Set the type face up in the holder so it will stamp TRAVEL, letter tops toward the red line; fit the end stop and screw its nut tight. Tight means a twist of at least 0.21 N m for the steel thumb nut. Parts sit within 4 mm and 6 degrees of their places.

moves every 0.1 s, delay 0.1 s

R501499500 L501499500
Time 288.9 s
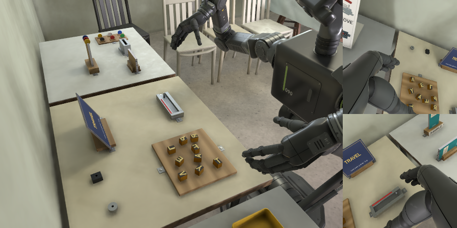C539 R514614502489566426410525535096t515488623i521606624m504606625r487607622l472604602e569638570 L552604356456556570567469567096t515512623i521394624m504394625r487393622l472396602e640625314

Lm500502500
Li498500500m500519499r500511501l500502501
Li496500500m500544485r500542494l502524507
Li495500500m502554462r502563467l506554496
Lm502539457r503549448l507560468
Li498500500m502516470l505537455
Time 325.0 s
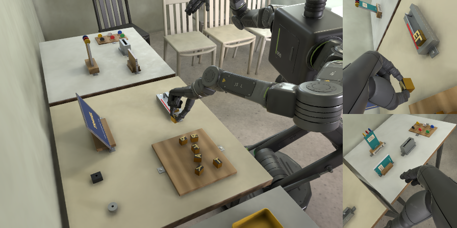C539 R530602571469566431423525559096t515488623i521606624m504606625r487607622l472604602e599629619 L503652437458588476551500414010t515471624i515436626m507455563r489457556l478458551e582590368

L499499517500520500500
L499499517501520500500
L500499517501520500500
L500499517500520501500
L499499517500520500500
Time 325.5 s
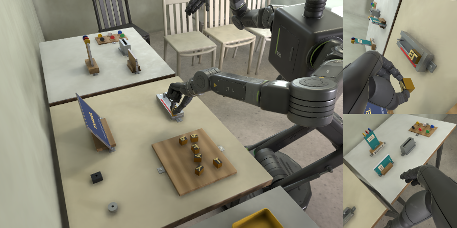C539 R530602571469566431423525559096t515488623i521606624m504606625r487607622l472604602e599629619 L502652447453588492517501402010t515471624i515436626m507455563r489457556l478458551e578591371

L499499517500521500500
L499499517500521500500
L499500516500521500500
L499500516501520500500
L499500515501520500500e486512515
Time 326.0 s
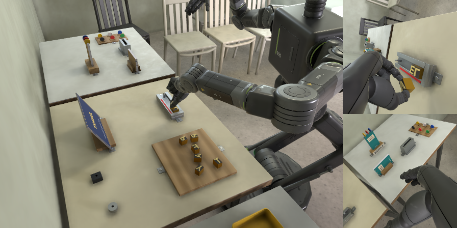C539 R530602571469566431423525559096t515488623i521606624m504606625r487607622l472604602e599629619 L501653457454588512477501403010t515471624i515436626m507455563r489457556l478458551e571600377

L499500514500520501500e485509517
L499500513500520501500e485509518
L499501512500520500500e485509520
L499502510500520500500
L499502509500520500500
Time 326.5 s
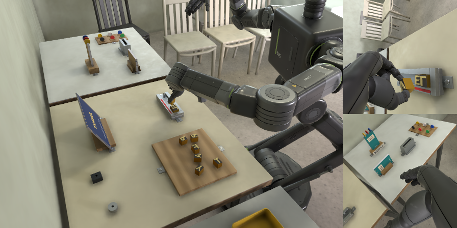C539 R530602571469566431423525559096t515488623i521606624m504606625r487607622l472604602e599629619 L500654465460588528444501417010t515471624i515436626m507455563r489457556l478458551e564605387

L500503508500520500500
L499503507500520500500
L499504505500520500500
L499505503500520500500
L499505501500519500500e488500529
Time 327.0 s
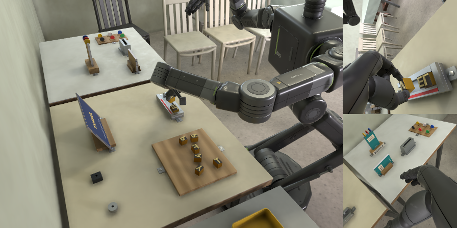C539 R530602571469566431423525559096t515488623i521606624m504606625r487607622l472604602e599629619 L500656469472588539420501440010t515471624i515436626m507455563r489457556l478458551e556609400

L500505500500518500500e489498529
L500502499500511501500
L501500499499504501500
hold
hold
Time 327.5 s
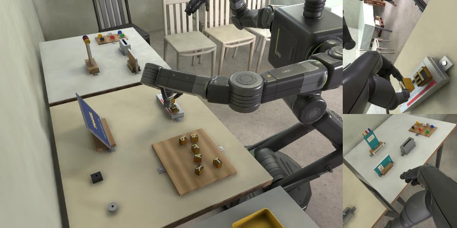C539 R530602571469566431423525559096t515488623i521606624m504606625r487607622l472604602e599628619 L500658469480588544409501458010t515471624i515436626m507455563r489457556l478458551e554609408

L501499499500500500500
L501500499500501500500
L501502499501501500500
L501504499501501500500
L501505499
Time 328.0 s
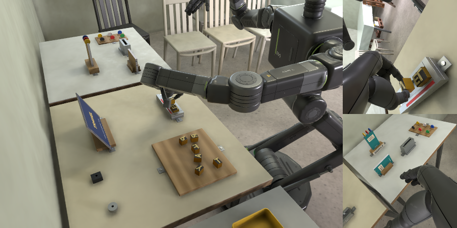C539 R530602571469566431423525559096t515488623i521606624m504606625r487607622l472604602e599628619 L500659469481587545409501459010t515471624i515436626m507455563r489457556l478458551e553609408

L501505499
L501505499
L501504499
L501504499
L501504498
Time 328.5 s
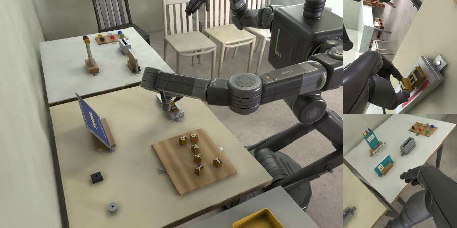C539 R530602571469566431423525559096t515488623i521606624m504606625r487607622l472604602e599628619 L500662469481587545409501459010t515471624i515436626m507455563r489457556l478458551e553611409

L502505498
L502503498
L502501498
L501499497
L502499497
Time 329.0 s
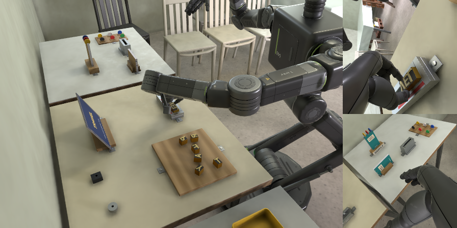C539 R530602571469566431423525559096t515488623i521606624m504606625r487607622l472604602e599628619 L500664468481587545409501459010t515471624i515436626m507455563r489457556l478458551e554612408

hold
hold
L500498499t501490498
L500498500t501496499i501505499
L500498500t500501500i500499500
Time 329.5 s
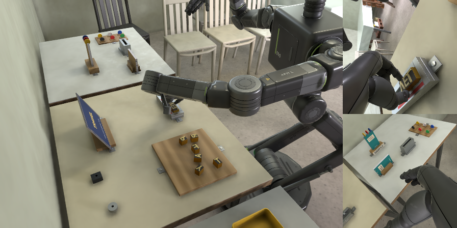C539 R530602571469566431423525559096t515488623i521606624m504606625r487607622l472604602e599628619 L500664468481587545409501459011t515471624i515435626m507455563r489457556l478458551e554612409

L500496499
L501486498t500502500i500499500
L503476494500499500500t500502500i500498500
L507474480498493499500t500504500i500496500m500500501r500500501l500500501e508484473
L510478466495486497500t500505500i500494500m500501505r500500503l500501504
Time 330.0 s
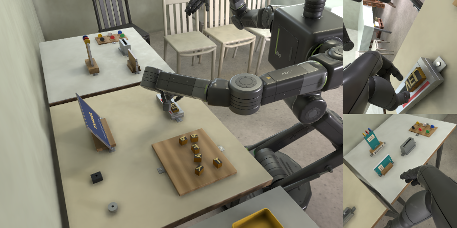C539 R530602571469566431423525559096t515488623i521606624m504606625r487607622l472604602e599628619 L501657465480588543410501456016t515474624i515432626m507455563r489457556l478458551e555608403

L510486467494483496500i500496500m500502507r500501504l500501503
L508493476494482496500m499501507r500502506l501502505
L507497482494482495500m499500506r500501504l501500503
L506497483494483495500m500500502r500499503l500500503
L506498483495483495500m500500502r500500502l500500502e511491482
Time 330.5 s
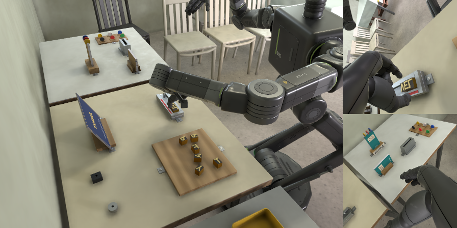C539 R530602571469566431423525559096t515488623i521606624m504606625r487607622l472604602e599629619 L504653452476594525429501430021t515478624i515427626m506457573r490459563l478460557e563604388

L506498482495482495500r500500502
L505498481496482494500i500501499
L505498481496482494500r500500501l501500501
L505498482496483493500r500501501
L505498482497483493500
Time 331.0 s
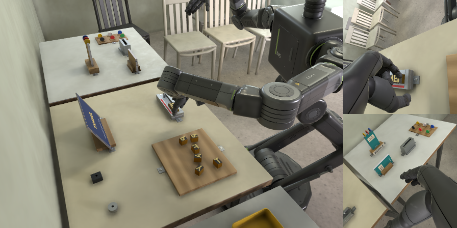C539 R530602571469566431423525559096t515488623i521606624m504606625r487607622l472604602e599629619 L507653442481598510456501410020t515478624i515428625m506457574r490459565l479460559e569600380

L505498482497482493500r500501501l500501501e511492488
L505498481497482493500
L505498481498483493500
L505499481499482493500
L505498481499482493500
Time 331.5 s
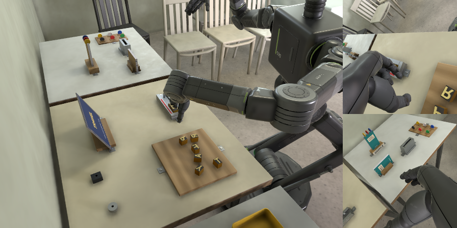C539 R530602571469566431423525559096t515488623i521606624m504606625r487607622l472604602e599629619 L509652433491600502483501401020t515478624i515428625m506457574r490460566l478461560e575598374

L505498481499482493500
L505499481500483493500e511496490
L504499481501483493500e512495490
L504499480501482492500
L505498480501482492500
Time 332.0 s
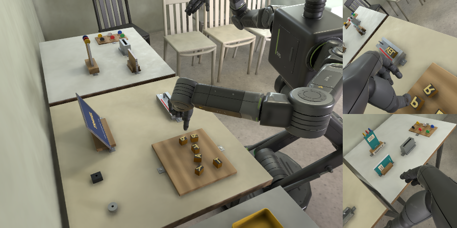C539 R530602571469566431423525559096t515488623i521606624m504606625r487607622l472604602e598629619 L512652423504600501515501401020t515478624i515428625m506457574r490460566l478461560e581596368

L505498481502482493500
L505499480503482493500
L505499480503482493500
L505499480503482493500
L505499480503483494500e516497491
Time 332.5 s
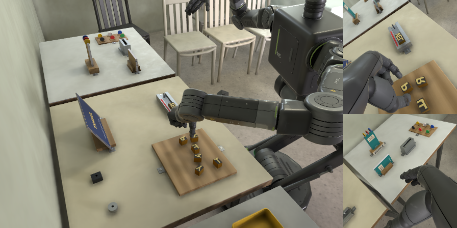C539 R530602571469566431423525559096t515488623i521606624m504606625r487607622l472604602e598629619 L515652413517598510550500413020t515478624i515428625m506457574r490460566l478461560e589596363

L505499479504483494500
L505498480505482494500
L505500480505482494500
L505500480505482495500
L505500480505482495500
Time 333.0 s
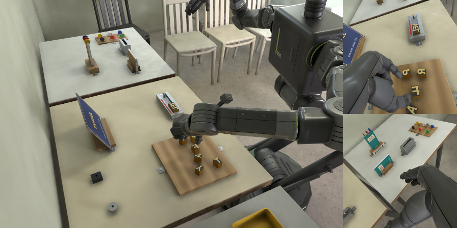C539 R530602571469566431423525559096t515488623i521606624m504606625r487607622l472604602e599629619 L517652403522595525575500434020t515478624i515428625m506457574r490460566l478461560e598597358

L505500482506483496500
L505500482506483496500
L505500484506482496500
L505500485507482496500
L505501486507482497500e520500494
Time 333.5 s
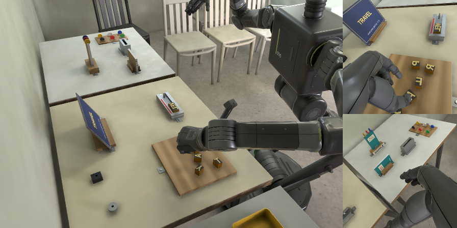C539 R530602571469566431423525559096t515488623i521606624m504606625r487607622l472604602e599629619 L519652395519590540591500458020t515478624i515428625m506457574r490460566l478461560e608599354

L504502486507482498500e519499495
L504503488507483498500
L504503490507484499500
L503503495504490499500
L501500498501496500500
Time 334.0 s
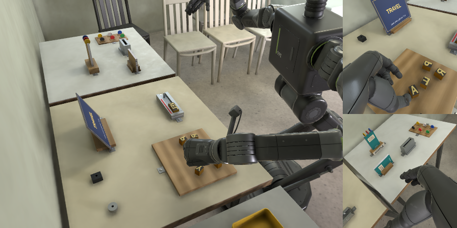C539 R530602571469566431423525559096t515488623i521606624m504606625r487607622l472604602e599629619 L521653389507583555599500487020t515478624i515428625m506457574r490460566l478461560e617599352

hold
hold
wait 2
L500500501
L499500501
hold
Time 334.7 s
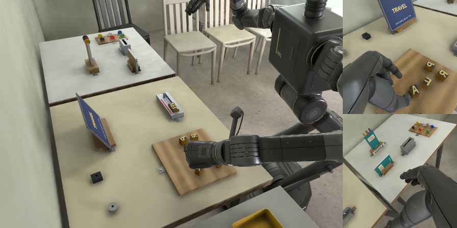C539 R530602571469566431423525559096t515488623i521606624m504606625r487607622l472604602e599629619 L521653390506583555599500488020t515478624i515428625m506457574r490460566l478461560e617599352

hold
hold
L502509509
L503518517
L504523518500499500500
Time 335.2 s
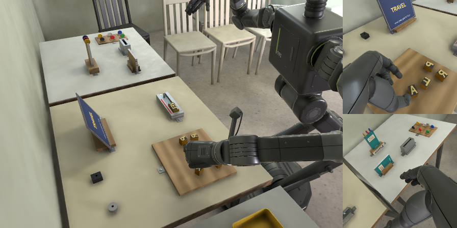C539 R530602571469566431423525559096t515488623i521606624m504606625r487607622l472604602e599629619 L521658394506583555599500488020t515478624i515428625m506457574r490460566l478461560e617600352

L503521513
L502516507
L500511503t500497500i500501500
L500506501t500495500i500504500
L500502500t500495500
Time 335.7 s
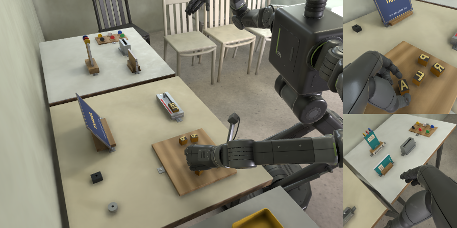C539 R530602571469566431423525559096t515488623i521606624m504606625r487607622l472604602e599629619 L522665397506583555599500489016t515475624i515430625m506457574r490460566l478461560e616602352

Lt500495500i500504500
Lt500496500i500504500
Lt500496500i500504500
L500500500t500501500i500501500
Lt500496499i500503499l501500499
Lt500492498i501507498m500500498r500499498l501499498
L500498500t501488497i501510498m500500497r500500497l501500497
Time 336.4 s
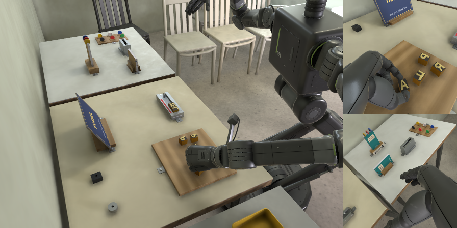C539 R530602571469566431423525559096t515488623i521606624m504606625r487607622l472604602e599629619 L522665397506583555599500489010t515470624i516434625m506457572r490460565l479461559e616602353

L500490500i501510498m500500497r500500497l501500497
L500480502i501511497m500500497r500500497l501500497
L497472511t501489497m500500497r500500497
L493472523m500500497r500500497l500500498
L488478538500496499500m500500497r500500497l500500498e483485504
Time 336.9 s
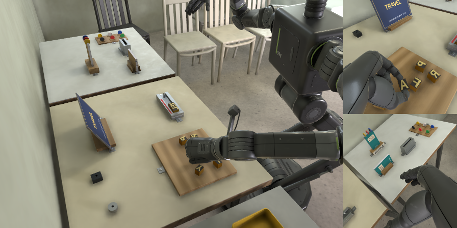C539 R530602571469566431423525559096t515488623i521606624m504606625r487607622l472604602e599629619 L520654403505583555600500490009t515470624i515435625m506457568r490460560l479461555e615599353

L485488549501493499500e474481507
L485494553500491500500m500500497r500499497l500499498e470480510
L486498550500490500500e470486511
L486497550501490501500e466495514
L486500549501490500500m500499498r500499499l500499499e466503514
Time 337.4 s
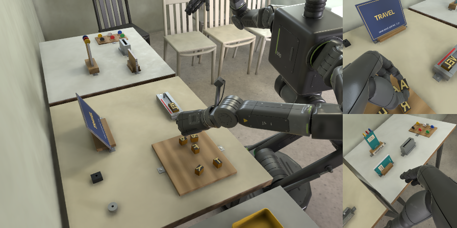C539 R530602571469566431423525559096t515488623i521606624m504606625r487607622l472604602e599629619 L512653430497583556600499506009t515470624i515435625m506457564r490459557l478460552e600592358

L485498549500490500500e463506518
L485498548500490501500e462507521
L485499548500490501500m500499500r500498499l500499499e460508525
L486499549501490500500e459509529
L486499547501490500500e461508532
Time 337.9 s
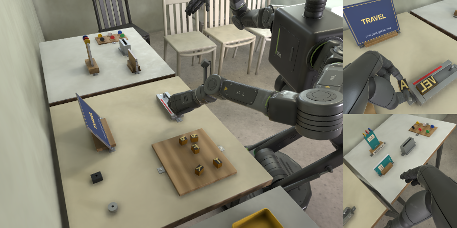C539 R530602571469566431423525559096t515488623i521606624m504606625r487607622l472604602e599629619 L504653456488583555597499523010t515470624i515435625m506455563r490457556l478458551e580596369

L487501544500490501500e463508535
L489502539500490501500e468508534
L492505532500490500500e474509531
L495510522500491500500e481511525
L498512512500491500500e487511518
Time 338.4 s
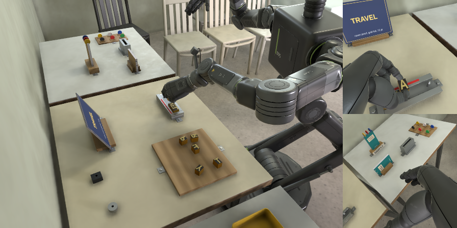C539 R530602571469566431423525559096t515488623i521606624m504606625r487607622l472604602e599628619 L498655472479583552593500538010t515470624i515434625m506455563r490457556l478458551e564600386

L500509505e493508510
L500502501500498501500e497503505
hold
hold
hold
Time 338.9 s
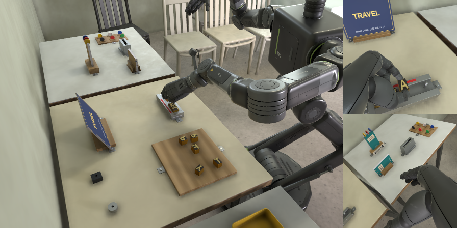C539 R530602571469566431423525559096t515488623i521606624m504606625r487607622l472604602e599628619 L498658473476583550591500542010t515470624i515434625m506455563r490457556l478458551e562602388

L501499499
L502499498
hold
hold
L501499499
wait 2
L502500499
L503501499
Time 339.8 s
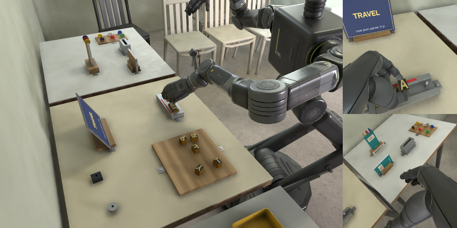C539 R530602571469566431423525559096t515488623i521606624m504606625r487607622l472604602e599629619 L498658473476583550591500542010t515470624i515434625m506455563r490457556l478458551e563602388

L503503498501500500500
L502504499
L501505499
L501505499
L501505499
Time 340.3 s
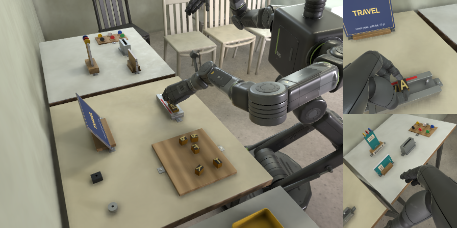C539 R530602571469566431423525559096t515488623i521606624m504606625r487607622l472604602e599629619 L499661473476583551591500542010t515470624i515434625m506455563r490457556l478458551e563605388

L501505499
L501505499
L501505498
L502503498
L502502498
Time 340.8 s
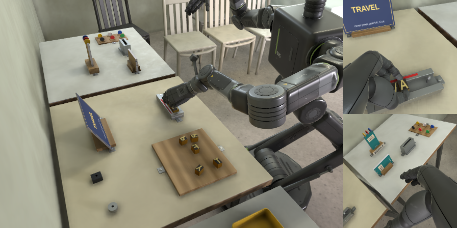C539 R530602571469566431423525559096t515488623i521606624m504606625r487607622l472604602e599629619 L499664473476583551591500542010t515470624i515434625m506455563r490457556l478458551e563607388

L501500498
L501499498
L502499498
Lt500489497
L501499498
hold
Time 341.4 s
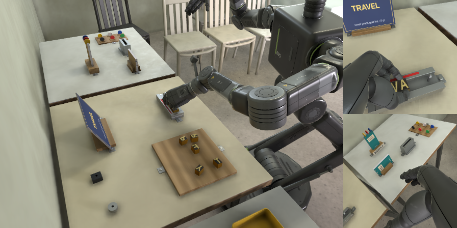C539 R530602571469566431423525559096t515488623i521606624m504606625r487607622l472604602e599628619 L499664472476583551591500542010t515470624i515434625m506455563r490457556l478458551e563607387

Lt500490497i502510497
Lt500496499i501504499
L501498499t500501500i500499500
hold
L501498500t500501500i500498500
L501490499t500502500i500498500e499491500
L502479498t500504500i500496500e500484499
L506472487495501497500t500506500i500496500m500501505r500502504l501502504
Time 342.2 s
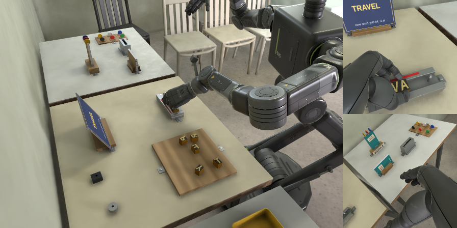C539 R530602571469566431423525559096t515488623i521606624m504606625r487607622l472604602e598629619 L499660472476583551591500542015t515473624i515430625m506455563r490457556l478458551e563604387

L512473473488503494500i500498500m500501506r500501504l500501503
L516478462483504493500m500500506r500502507l501502506
L518487459482504492500m500500506l500501503e515471485
L518492458482504492500m500501505r499500503l500500503e515475487
L518494457481504493500m500500502r500500502l500500502e515477489
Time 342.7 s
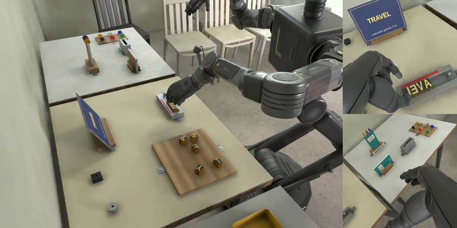C539 R530602571469566431423525559096t515488623i521606624m504606625r487607622l472604602e599629619 L506652455488594531593500538020t515478624i515428625m506456572r490460563l478461557e570589379

L518494458481504493500m500500502r500500502
L518495458481504493500
L518497460481504493500r500500501l501500501
L517497462481504494500
L515499467481503494500e506488499
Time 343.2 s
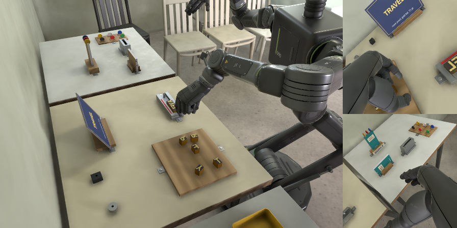C539 R530602571469566431423525559096t515488623i521606624m504606625r487607622l472604602e599629619 L516650433501600498595500531020t515478624i515428625m507456574r490459565l479461559e578581374

L512503473481503494500e500488504
L507503483486503496500
L503501493
hold
hold
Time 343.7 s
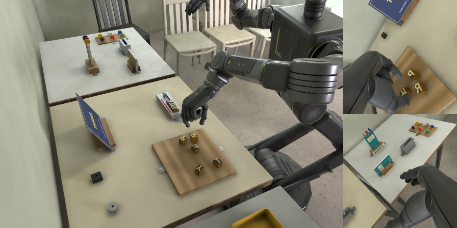C539 R530602571469566431423525559096t515488623i521606624m504606625r487607622l472604602e599629619 L520651423507597475596500527020t515478624i515428625m507456574r490459566l479461559e578578375

L502512499500500500500t500499500
L503525499499500500500t500497500i500502500
L503529499t500493499i501507499m500500498r500500498l500500499
L501524499t500499500i500501500m499500500r500501500l500500501
L501517499500500500500t500502500m500500501r500500501
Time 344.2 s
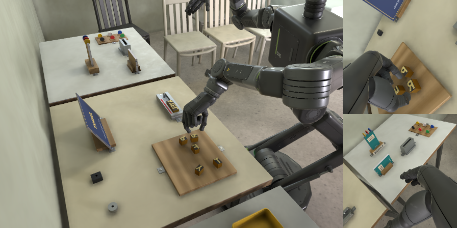C539 R530602571469566431423525559096t515488623i521606624m504606625r487607622l472604602e599629619 L521660423507596475596500527014t515474624i516432625m507456573r490459565l479461559e575584376

L501511499t499500501i499500501m500500501e497502502
L500506499t500496500i500503500e498499502
L499502499t500495500i500505500e499500501
L499501499t500494500i500506500
Li500502500
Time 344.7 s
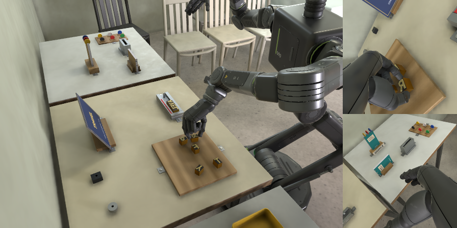C539 R530602571469566431423525559096t515488623i521606624m504606625r487607622l472604602e599629619 L521665422507596474596500527012t515472624i515433626m506457574r490460566l479461560e574585376

Lt500497499i500503499l500500499
Lt501493498i501507498m500500498r500500498l500500498
Lt501489497i501512497m500500497r500500497l500500497
Lt501489497m500500497
L501498499t501488497i502512497m500500497r500500497l501500497
L501490499i502511497m500500497r500500497
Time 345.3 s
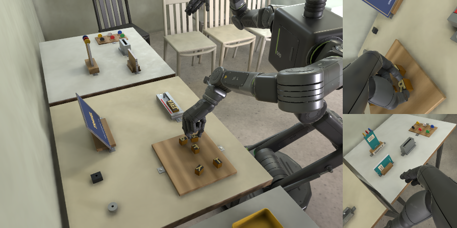C539 R530602571469566431423525559096t515488623i521606624m504606625r487607622l472604602e599629619 L521665422507596474596500527010t515471624i515435625m506456571r490460563l479460557e574585376

L500480501m500500497r500500497l501499498
L496473509m500500497r500500497l500500498
L492472521
L485478536500499500500m500500497r500499497l500500498e477488531
L480487547500497500500e469491544
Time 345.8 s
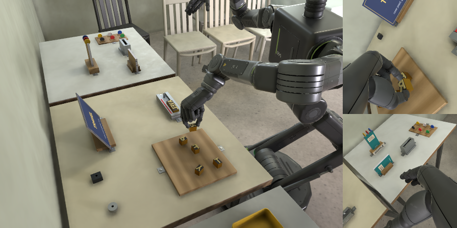C539 R530602571469566431423525559096t515488623i521606624m504606625r487607622l472604602e599629619 L517654431507596475596500527010t515470624i515435625m507456566r491460559l479460553e570580382

L478495550500496500500m500500497l500499498e468498548
L479498550500496500500m500499498r499499499e471502550
L480499548500496500500e475505550
L480498549500496500500e479505551
L480499548501497500500m500499499r500499499l500499499e482509551
